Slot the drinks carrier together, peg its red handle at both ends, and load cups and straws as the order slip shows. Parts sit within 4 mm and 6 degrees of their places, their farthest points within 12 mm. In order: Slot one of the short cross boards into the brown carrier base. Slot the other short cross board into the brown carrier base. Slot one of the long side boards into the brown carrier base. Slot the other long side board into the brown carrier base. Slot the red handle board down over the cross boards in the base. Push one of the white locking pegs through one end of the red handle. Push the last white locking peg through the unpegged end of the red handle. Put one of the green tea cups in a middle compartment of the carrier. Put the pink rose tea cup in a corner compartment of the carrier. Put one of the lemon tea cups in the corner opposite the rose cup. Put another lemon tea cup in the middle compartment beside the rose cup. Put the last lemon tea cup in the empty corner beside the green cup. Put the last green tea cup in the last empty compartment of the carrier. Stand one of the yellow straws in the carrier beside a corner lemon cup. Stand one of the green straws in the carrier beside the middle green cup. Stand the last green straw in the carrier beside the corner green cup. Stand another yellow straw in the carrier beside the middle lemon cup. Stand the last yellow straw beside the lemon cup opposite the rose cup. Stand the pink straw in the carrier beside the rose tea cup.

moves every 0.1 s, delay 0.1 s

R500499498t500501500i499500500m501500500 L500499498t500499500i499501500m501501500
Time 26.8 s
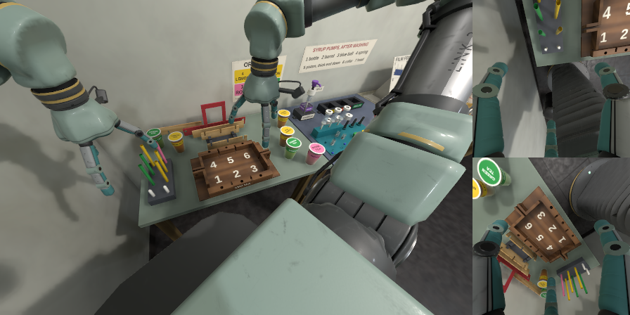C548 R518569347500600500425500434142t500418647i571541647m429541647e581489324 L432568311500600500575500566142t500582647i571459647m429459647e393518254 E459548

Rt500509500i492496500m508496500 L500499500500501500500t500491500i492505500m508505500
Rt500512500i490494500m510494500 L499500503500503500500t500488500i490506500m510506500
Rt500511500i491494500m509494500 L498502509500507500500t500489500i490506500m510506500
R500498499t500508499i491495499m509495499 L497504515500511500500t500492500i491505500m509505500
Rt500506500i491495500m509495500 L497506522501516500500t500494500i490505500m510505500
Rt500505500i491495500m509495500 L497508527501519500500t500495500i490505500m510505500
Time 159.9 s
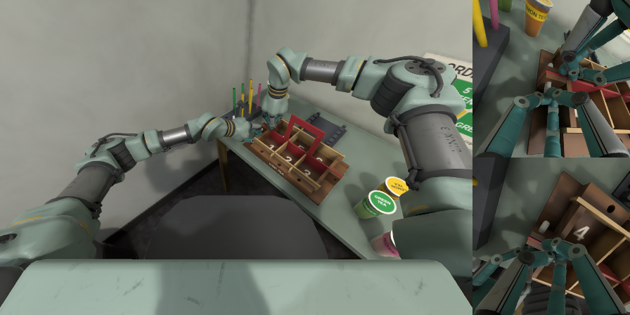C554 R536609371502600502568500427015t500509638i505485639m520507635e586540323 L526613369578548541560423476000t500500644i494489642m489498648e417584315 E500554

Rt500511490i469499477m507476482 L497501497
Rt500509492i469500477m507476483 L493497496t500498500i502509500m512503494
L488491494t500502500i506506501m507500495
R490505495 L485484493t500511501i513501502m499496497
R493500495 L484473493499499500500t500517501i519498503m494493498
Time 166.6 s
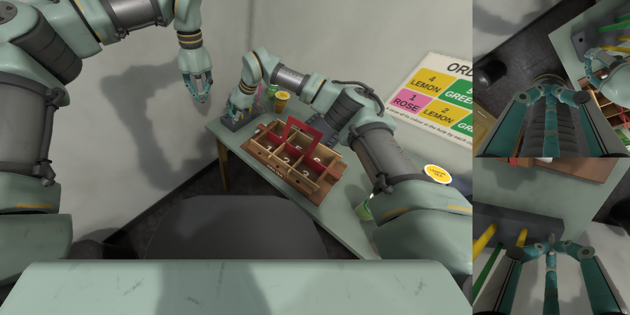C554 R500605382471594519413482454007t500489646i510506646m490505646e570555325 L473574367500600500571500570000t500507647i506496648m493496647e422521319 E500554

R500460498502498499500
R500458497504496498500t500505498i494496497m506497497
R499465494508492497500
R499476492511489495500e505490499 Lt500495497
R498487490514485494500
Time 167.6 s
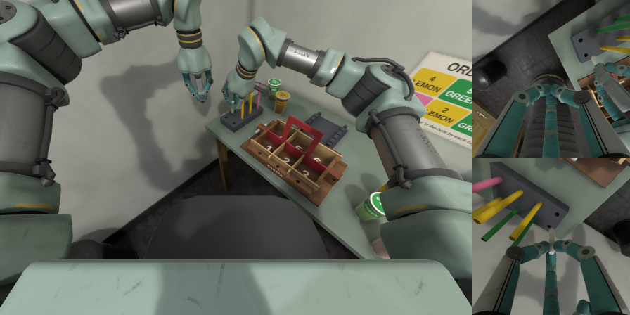C554 R499586379474590535428506431007t500489646i511506646m490505646e575544324 L473573367500600500572500570000t500507647i506496647m493496647e422521319 E500554

R498493490516483493500 Li494503497
R498493490516483493500
R498493489516483493500
R498493490516482493500
R498493490516482493500
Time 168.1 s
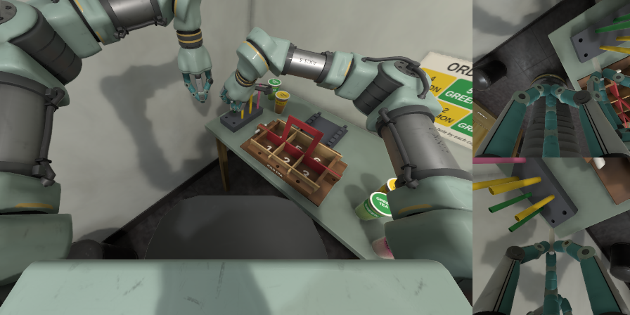C554 R498583375472582550452533419007t500489646i511506646m490505646e581541323 L473573367500600500572500570000t500507647i506496647m493496647e422521319 E500554

R498493490516483493500
R499493490516483494500
R499493489516483494500
R499493490516483493500
R498493490516483493500
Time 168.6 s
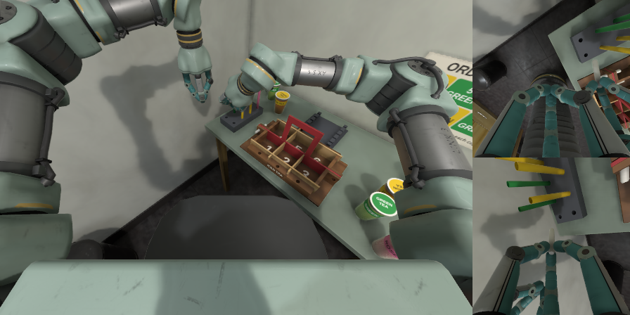C554 R497580371466572560476556420007t500489646i511506646m490505646e586541321 L473573367500600500572500570000t500507647i506496647m493496647e422521319 E500554

R498493490516483493500
R498493490516483493500t500506497i494495496m505497498
R499493490516483493500
R499493490516482493500
R499493491516482493500
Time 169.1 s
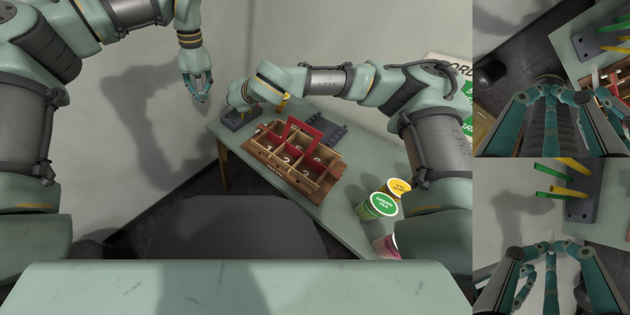C554 R496578368458562566499573431007t500489646i511506646m490505646e590540320 L473573367500600500572500570000t500507647i506496647m493496647e422521319 E500554

R498493491516482493500e514499494
R499494491516483493500
R498493490516483493500
R499493490516483493500
R498493490516483494500
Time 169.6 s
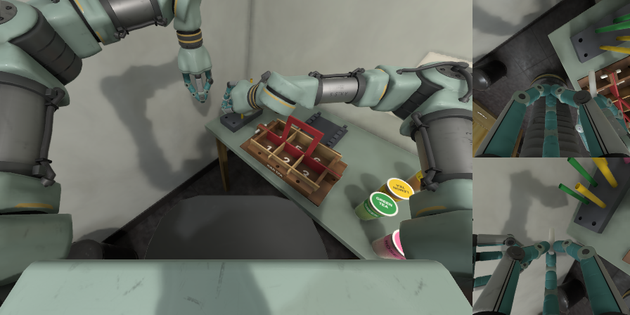C554 R495575365447551567523585453007t500489646i511506646m490505646e596540317 L473573367500600500572500570000t500507647i506496647m493496647e422521319 E500554

R499493491516483494500 Lm505503497
R499494491516483493500 Li494502497
R499493492516482493500
R498493491516482493500
R498493491516482493500e513507493 Lt500497498
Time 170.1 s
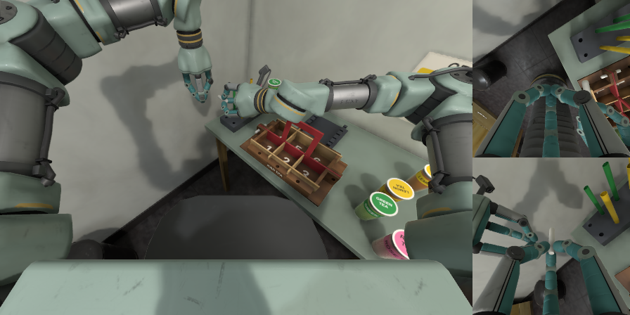C554 R494572361434541563541590485007t500489646i511506646m490505646e602541314 L473574367500600500572500570000t500507647i506495647m493496647e422521319 E500554

R498493491516483493500e511514494
R498493492516484494500e511515494
R498493493514485495500e509513495
R499495494511489496500e507508496 Lt500496498
R499495495508492497500e503506498
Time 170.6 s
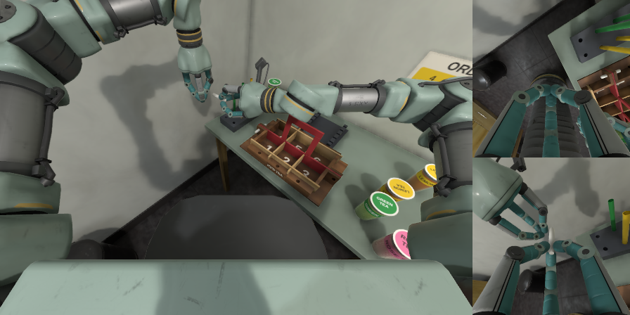C554 R493569358424535555549586513007t500489646i511506646m490505646e606544311 L473573367500600500572500570000t500507647i506495647m493496647e422521319 E500554

hold
hold
hold
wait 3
R501499499 L499499498
hold
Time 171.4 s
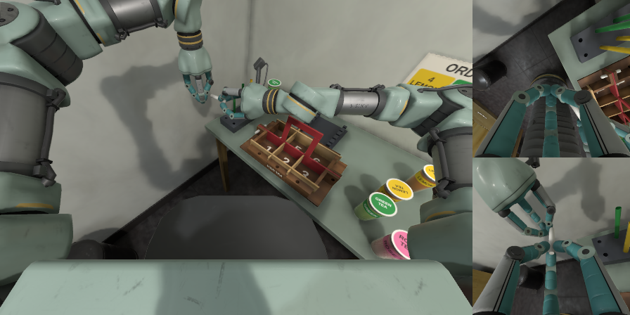C554 R493570357421534552550583522007t500489646i511506646m490505646e607547311 L473574367500600500572500570000t500507647i506495647m493496647e422521320 E500554

hold
hold
hold
B500502497
Li495503497 B500504491
B500508483
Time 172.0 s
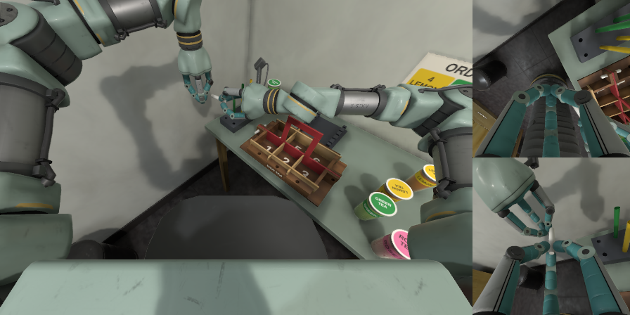C554 R493570357421533552550583522007t500489646i511506646m490505646e607547311 L473574367500600500572500570000t500507647i506496647m493496647e421522319 E500554

B501511475
B501515468
B501518461
B501521455
B502524448
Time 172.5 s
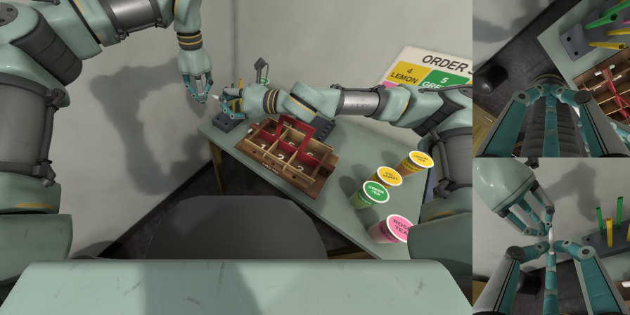C554 R493570357421534552550583522007t500489646i511506646m490505646e607547312 L473574367500600500572500570000t500507647i506496647m493496647e421522318 E500554

B503526443
Li495502497 B503529437
R499499499 B503531432
B503534426
L499498498 B504535422
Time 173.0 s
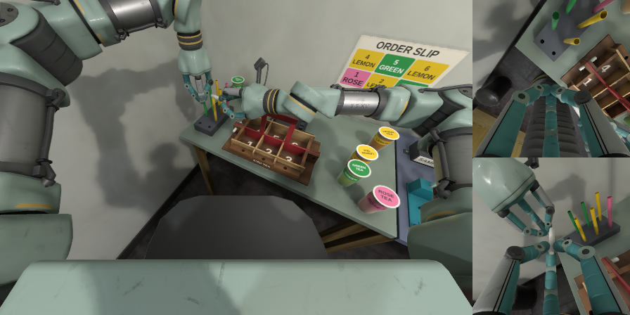C554 R493570357421534552550583522007t500489646i511506646m490505646e607547313 L473574367500600500572500570000t500507647i506496647m493496647e420522317 E500554

B504537418
B504538415
B504540412
B505541410
B505542409
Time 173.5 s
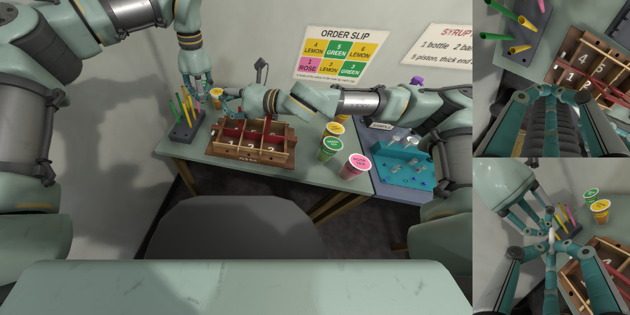C554 R493570357421533552550583522007t500489646i511506646m490505646e607547314 L473574367500600500572500570000t500507647i506496647m493496647e420521317 E500554

B505542408
B505542408
B505542408
B505542409
B504541410
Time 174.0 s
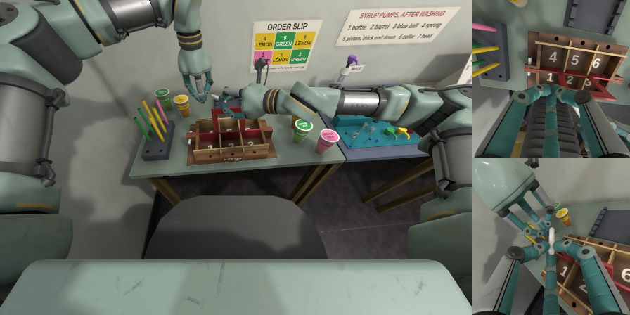C554 R493570357421534552550583522007t500489646i511506646m490505646e608547311 L473574367500600500572500570000t500507647i506496647m493496647e421521320 E500554

B504540412
B504538414
B504537418
B504536422
B504534426
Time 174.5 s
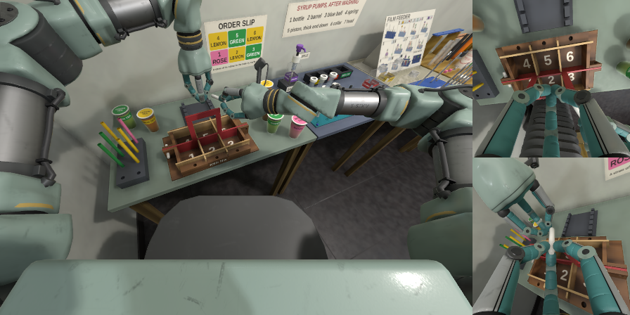C554 R493570357421534552550583522007t500489646i511506646m490505646e607547313 L473574367500600500572500570000t500507647i506496647m493496647e421521317 E500554

Li494502497 B503532431
B503529436
B502527442
B502524447
B501521454
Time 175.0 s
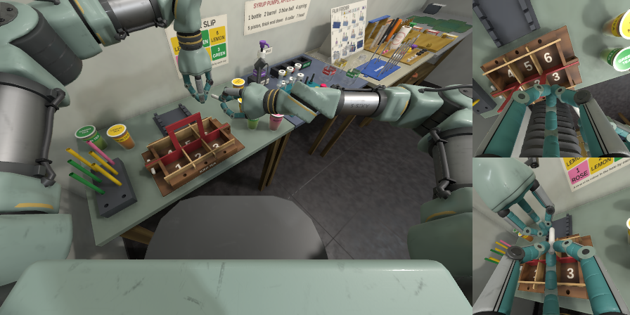C554 R493570357421534552550583522007t500489646i511506646m490505646e607547313 L473574367500600500572500570000t500507647i506496647m493496647e421521318 E500554

B501518461
B501515468
B501511474
B501508482
B500505489
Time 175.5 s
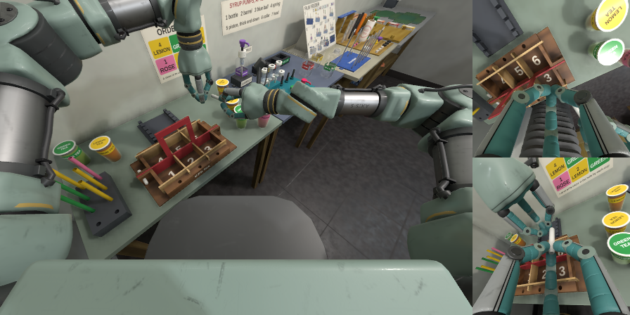C554 R493570357421534552550583522007t500489646i511506646m490505646e608547311 L473574367500600500572500570000t500507647i506496647m493496647e421521319 E500554

hold
hold
hold
hold
hold
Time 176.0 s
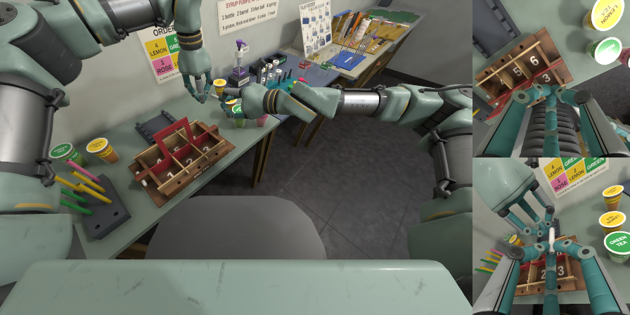C554 R493570357421533552550583522007t500489646i511506646m490505646e608547311 L473574367500600500572500570000t500507647i506496647m493496647e421521320 E500554

R500504499
R500511499e499516500
R501524499501499499500e501532498
R501537500e499548496 L500500499
R502550501502499498500t501506497i494496497m505496497e498561492 L500505499
R501557501502499498500e497568487 L500512500
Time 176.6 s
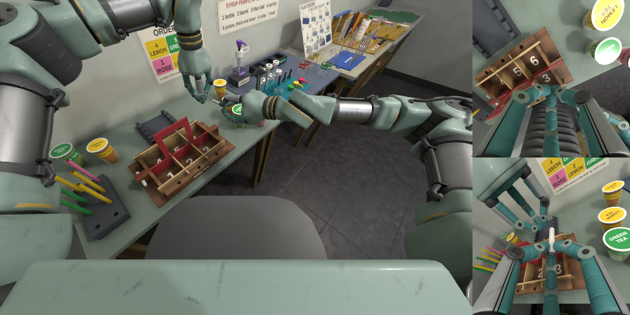C554 R493579357421534551551583523007t500489646i511506646m490505646e608560309 L473574367500600500572500570000t500507647i506496647m493496647e421522320 E500554

R502561501502499498500e495570482 L501527500500499500500
R502562501502499498500e494568478 L502542501
R502558501e492561477 L502555502500498500500
R501551500502500499500e491551479 L502561503500498500500
R500537499e492537483 L502556502
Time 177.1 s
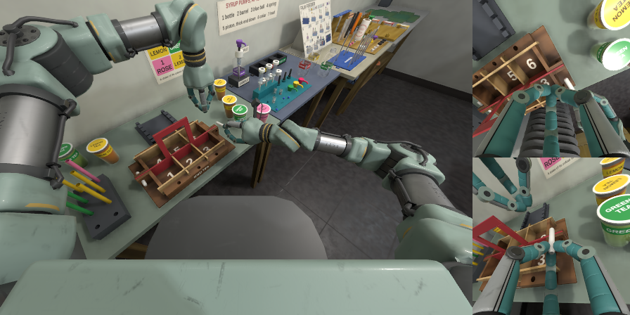C554 R494602358421535551553581526007t500489646i511506646m490505646e606583303 L474587368500600500571500571000t500507647i506496647m493496647e421530321 E500554

R500525499e494524488 L501547500
R500512499e496512494 L501533499
Re497505498 L500523499
L500515499
L500510499
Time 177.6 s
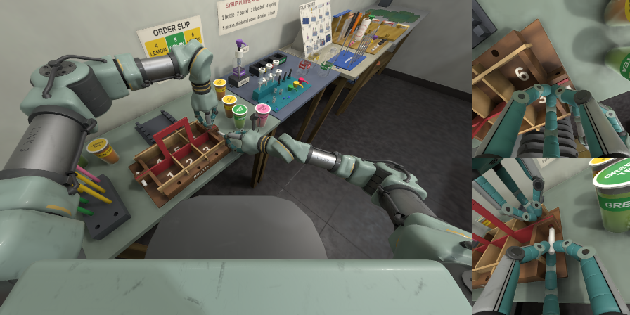C554 R494613358422534552553580527007t500489646i511506646m490505646e604594297 L474606369500600500570500572000t500507647i506496647m493496647e421542323 E500554

L500507499
L500507499i495502497m504503497
hold
Lt500493496i491505495m508505495
Lt500490495i487508493m512507493
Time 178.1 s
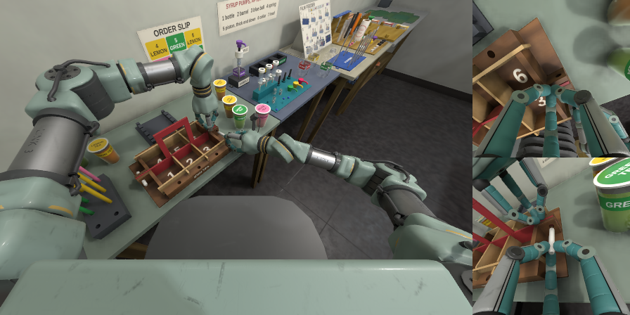C554 R494613359422534552553580527007t500489646i511506646m490505646e604594298 L475608370500600501570500572000t500506646i506495646m493495646e421543324 E500554

hold
L499506498
Lm512508493
Li487508493
Lt500490495
R500499500 Li487509493
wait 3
R498499501e497501502
R496499502500499499500e495502503
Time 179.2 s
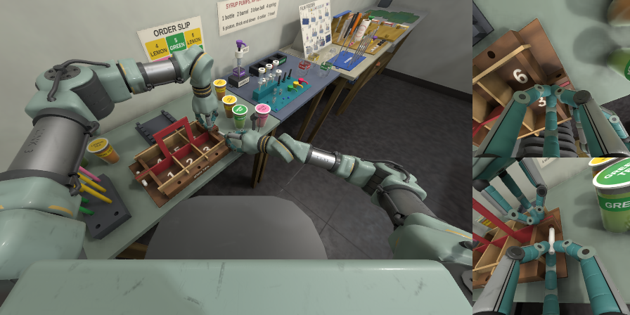C554 R494613359422534552553580527007t500489646i511506646m490505646e604594298 L474608370500600501570500572000t500506646i505496647m494496646e421543324 E500554

R495499503e494503503
R495499502t501507497i494495497m505497498e494504502
Re496503501
R498499501499500500500
R499499501
